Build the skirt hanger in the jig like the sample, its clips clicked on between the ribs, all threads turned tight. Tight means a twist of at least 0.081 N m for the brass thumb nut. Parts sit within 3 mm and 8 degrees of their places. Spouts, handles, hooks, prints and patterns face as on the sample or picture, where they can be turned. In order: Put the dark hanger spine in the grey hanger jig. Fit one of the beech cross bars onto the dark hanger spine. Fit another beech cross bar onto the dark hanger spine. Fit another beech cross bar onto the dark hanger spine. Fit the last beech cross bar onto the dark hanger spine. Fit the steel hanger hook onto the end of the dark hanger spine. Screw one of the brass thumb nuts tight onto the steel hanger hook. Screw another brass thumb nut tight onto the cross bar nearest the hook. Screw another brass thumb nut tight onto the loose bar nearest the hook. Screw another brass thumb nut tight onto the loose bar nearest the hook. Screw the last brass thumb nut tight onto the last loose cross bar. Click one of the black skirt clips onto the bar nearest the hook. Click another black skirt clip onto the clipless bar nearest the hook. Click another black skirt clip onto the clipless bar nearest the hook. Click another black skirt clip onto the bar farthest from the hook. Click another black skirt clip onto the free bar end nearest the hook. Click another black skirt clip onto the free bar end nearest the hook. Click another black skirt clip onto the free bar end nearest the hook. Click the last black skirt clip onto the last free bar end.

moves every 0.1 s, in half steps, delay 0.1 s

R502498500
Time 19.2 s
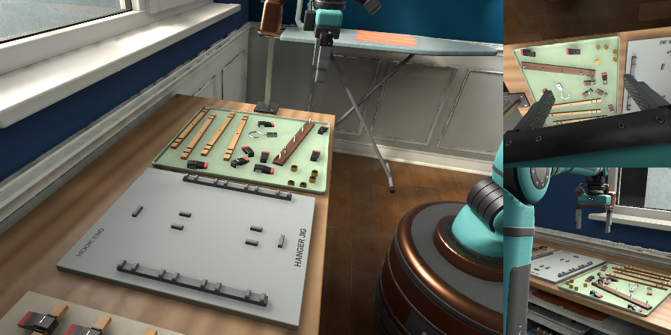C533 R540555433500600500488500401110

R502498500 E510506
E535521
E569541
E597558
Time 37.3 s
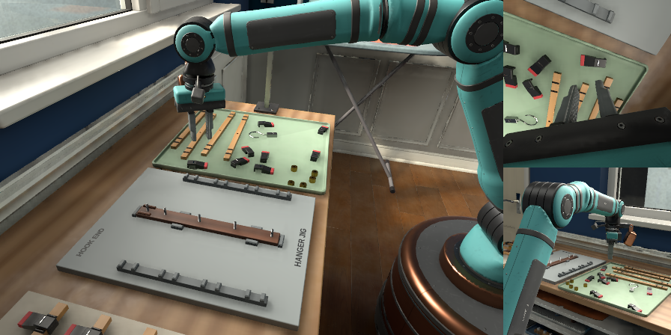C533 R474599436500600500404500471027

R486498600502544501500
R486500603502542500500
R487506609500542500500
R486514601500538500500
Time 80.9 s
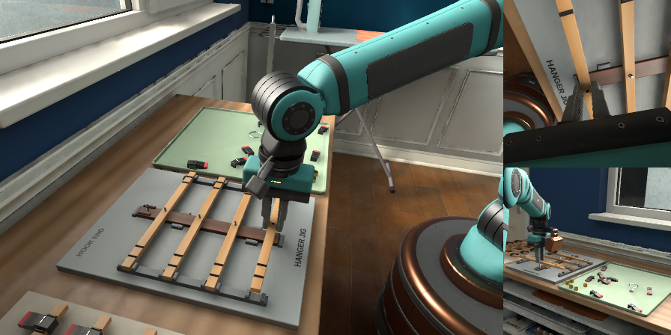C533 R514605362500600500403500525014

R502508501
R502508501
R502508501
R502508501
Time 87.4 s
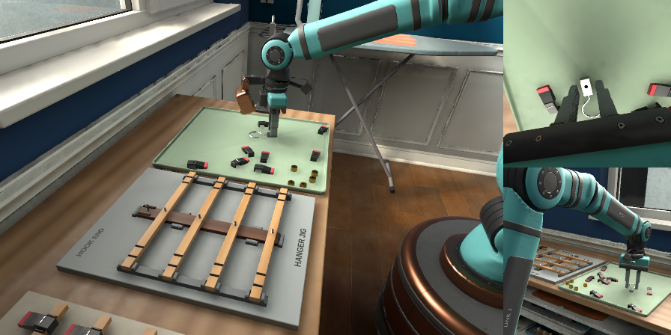C533 R522613471501600500507500400027

hold
hold
R500498498500500502473
hold
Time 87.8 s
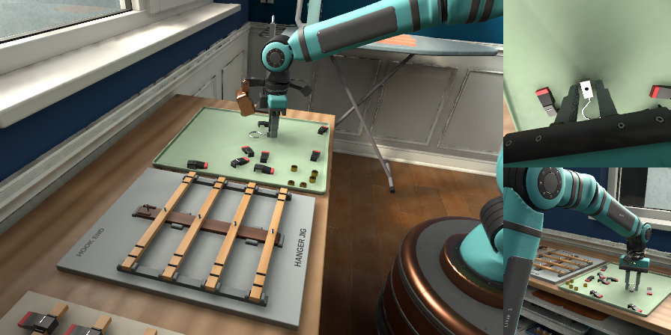C533 R522614472500600500507500400026

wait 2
R502496500
R502484500
R500468496
R493442485502502500500
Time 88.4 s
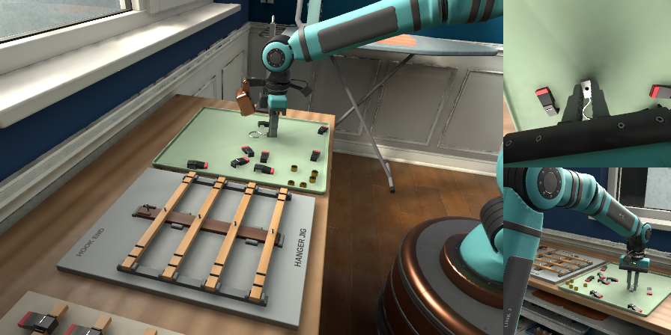C533 R522613472500600500507500400014

R482426471502504500500
R462428443500506500500
R443446419500506500500
R429468402500508500500
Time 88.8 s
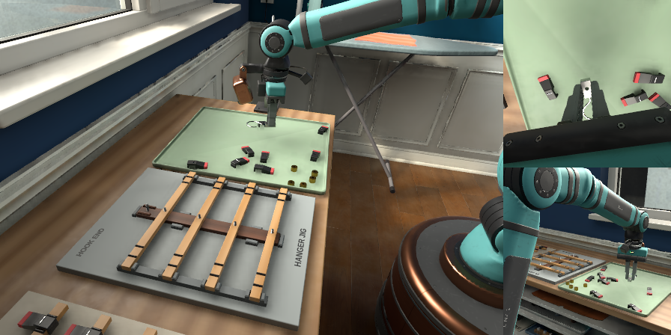C533 R519602467500600500505500400014

R426484395500510500500
R425490394498510500500
R427494393498510500500
R425498393498510500500
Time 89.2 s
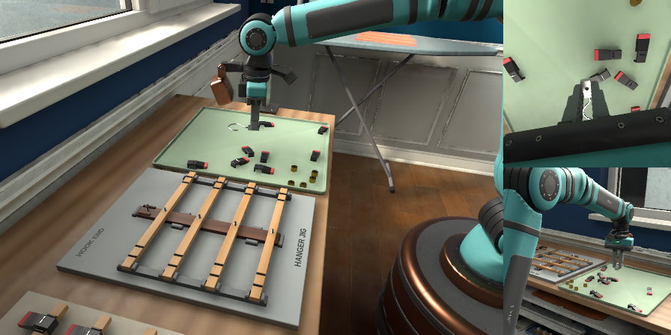C533 R505598449500600501499501400014

R426498394500512502500
R426498395500512502500
R426498394500512500500
R424498396498512500500
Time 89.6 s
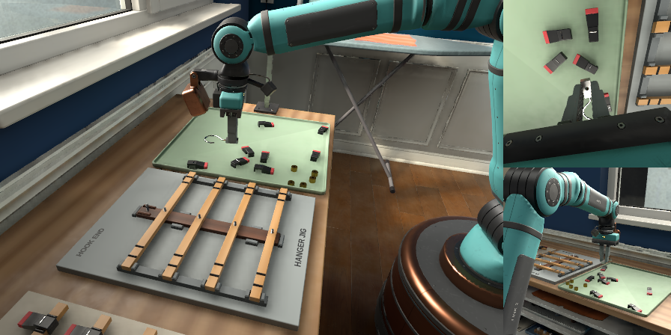C533 R492598430500600501492501400014

R424498395498510500500
R426498396498510502500
R426496395500510502500
R426496396500512500500
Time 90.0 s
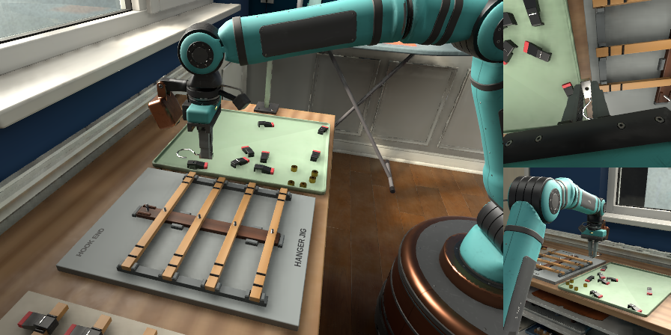C533 R478598411500600500485500401014

R426498396500510500500
R426500397498510500500
R429500402498508500500
R439504415498506500500
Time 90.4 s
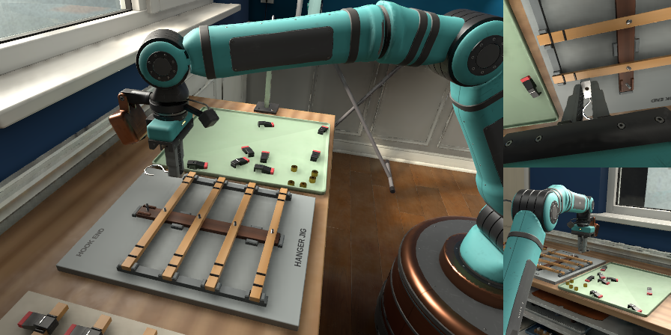C533 R464598392500600501479501402014

R452510433500504500500
R471516456500504502500
R486516477
R496510493
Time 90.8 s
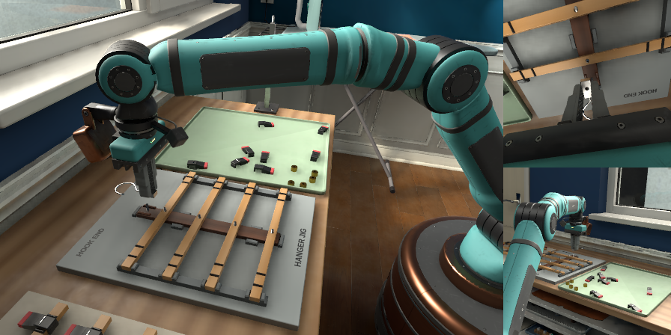C533 R454601379501600501476501403014

hold
hold
hold
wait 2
R501496504
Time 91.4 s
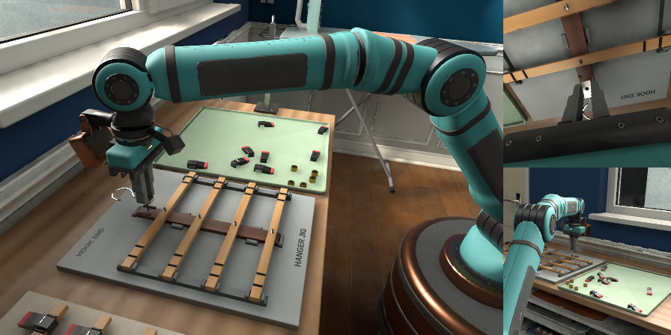C533 R453602377500600500475500403014

hold
hold
R503496503
hold
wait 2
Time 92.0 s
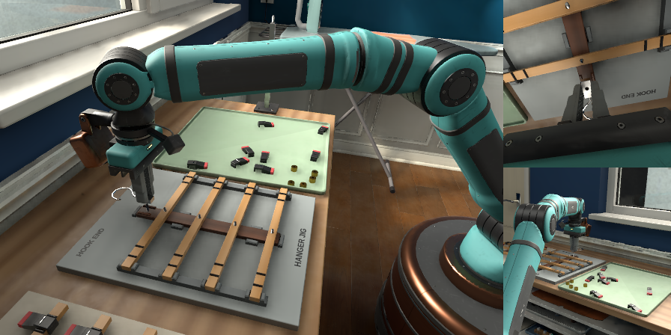C533 R453602378500600500475500403014

R502498501
R502504501
R502508500
R502510500
R502508501
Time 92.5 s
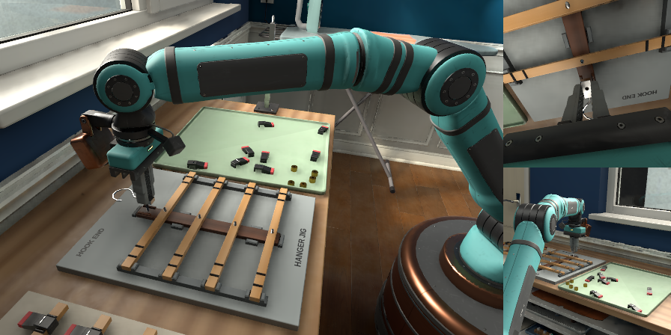C533 R453603378500600500475500403014

R502508501
R502506501
hold
hold
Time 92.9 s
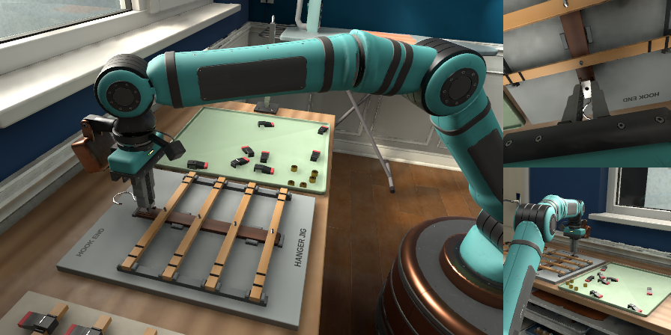C533 R453605378500600500475500403014

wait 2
R502504501
R502512501
R502520501
R502528501
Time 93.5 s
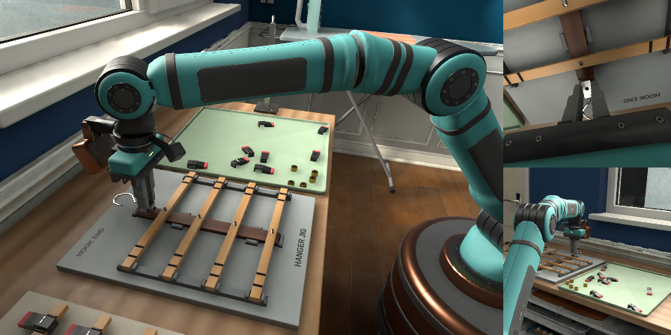C533 R453606378499600500475500403014

R502532501
R502532501
R502532501
R502536501
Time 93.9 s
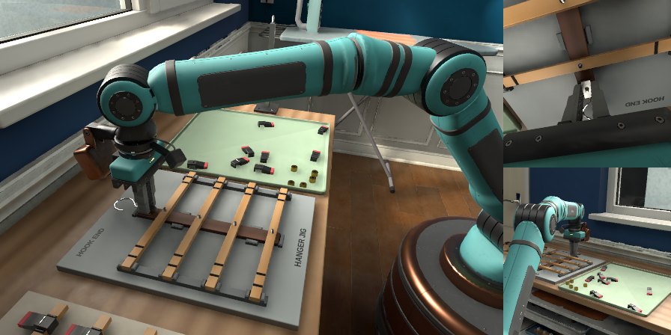C533 R453609378499600500475500403014

R502542501
R502546501
R502548501
hold
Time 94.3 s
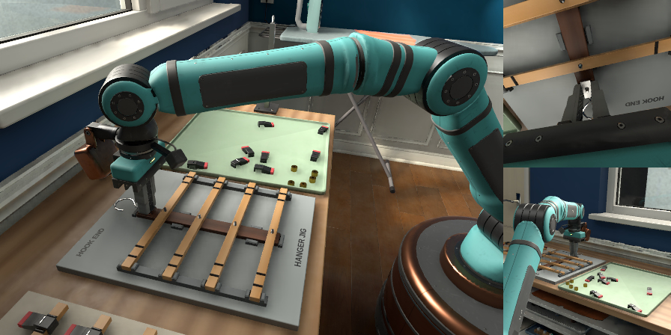C533 R453609378498600500475500403014

hold
R502528501
R502510501
R502498501
R502488501
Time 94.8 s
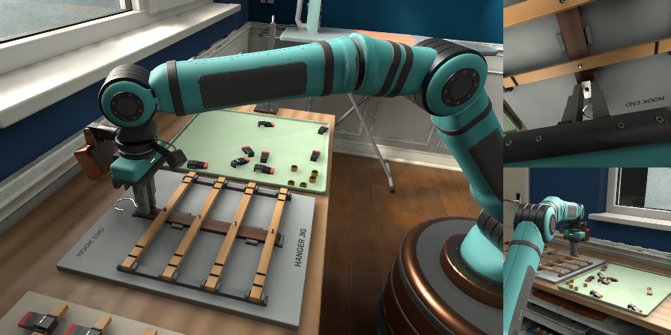C533 R453609378499600500475500403014

R502486501
hold
R505488503
hold
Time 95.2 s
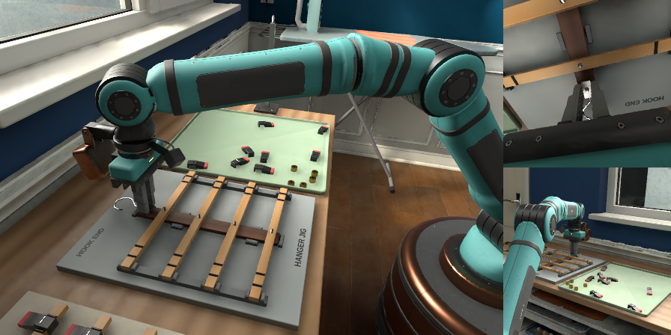C533 R453608378500600501475500403014

hold
R502500501
R502504501500500498510
hold
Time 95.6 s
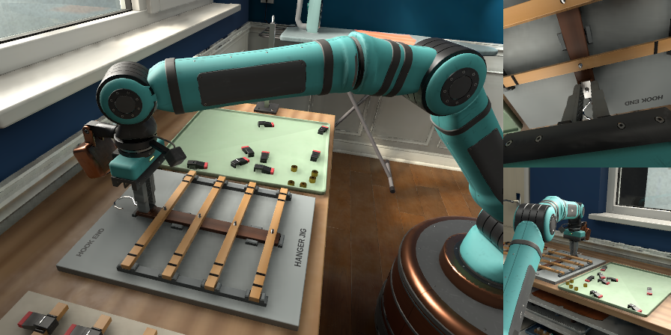C533 R453608378499600500475500403014

hold
R502498501
R502496501
R502484501
R505468505500498500500
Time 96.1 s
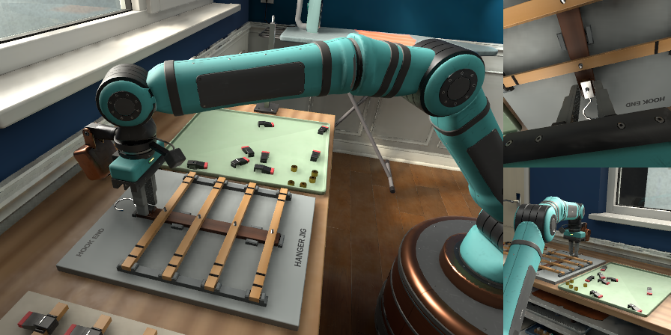C533 R453609378500600500475500403024

R525450516500490500500
R549444531500480500500
R579454547500470500500
R597472558500462500505
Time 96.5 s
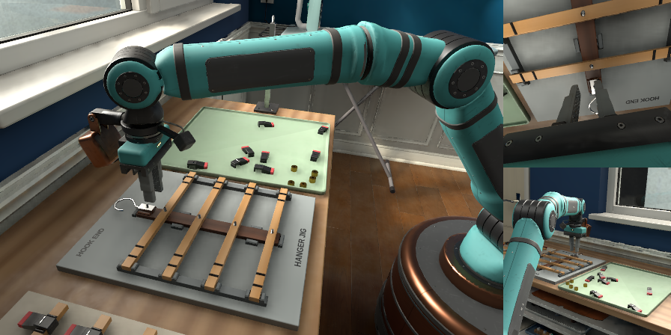C533 R458601381500600500482500402024

R604488563500456500500
R602496561500454500500
R597498559500454500500
R593498556500456500500
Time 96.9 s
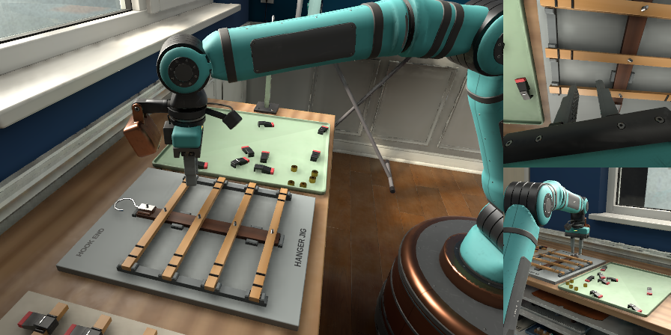C533 R476599392500600500509500400029

R590496554500456500500
R587496552500456500500
R586496555500454500500
R587496554500454500500
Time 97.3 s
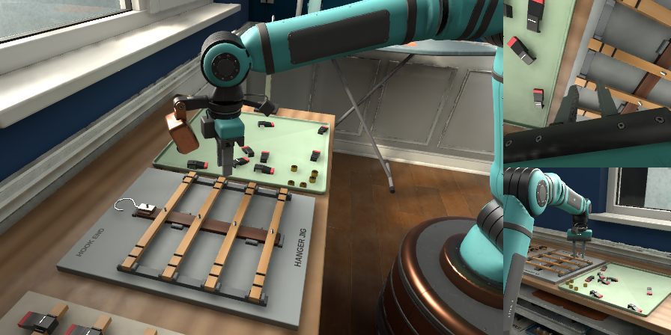C533 R492599401500600500536500407029

R588496554500454500500
R589498554500456500500
R593498556500456500500
R595498557500456500500
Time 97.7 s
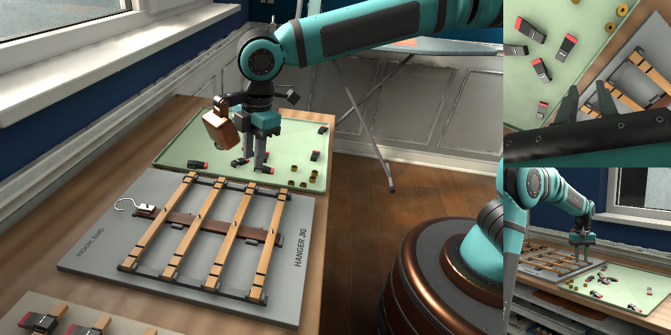C533 R508599411499600500561500421029

R599502559501456498500
R600508560501458499500
R589518554501464499500
R572526543500472500500
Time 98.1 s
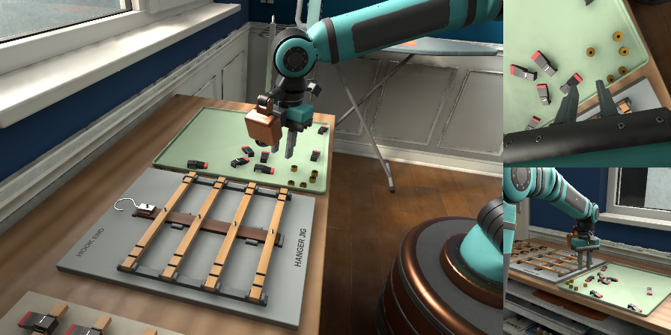C533 R525601421499600500580501440029

R546530527499482498500
R523526514499490498500
R510516505
R504506502500498500500
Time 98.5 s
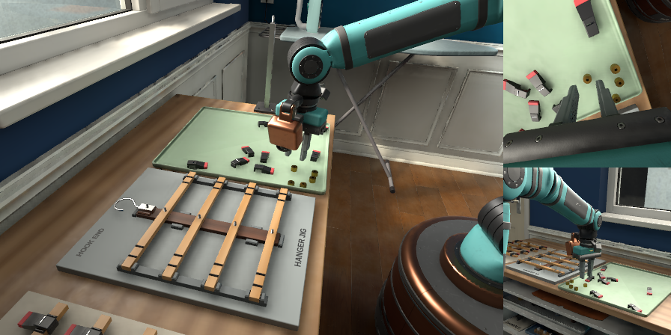C533 R533606426500600500586500450029

hold
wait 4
R501498497
hold
hold
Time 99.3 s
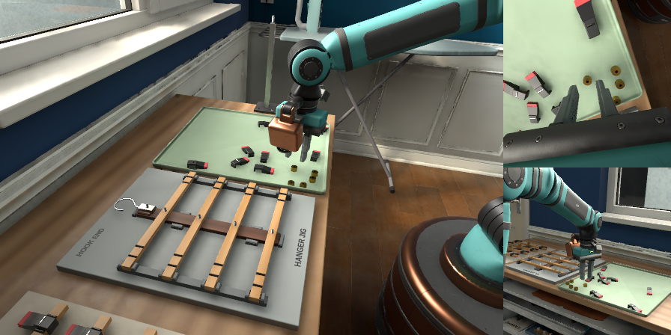C533 R533606426500600500587500450029

hold
R502510499
R502522499
R502534499
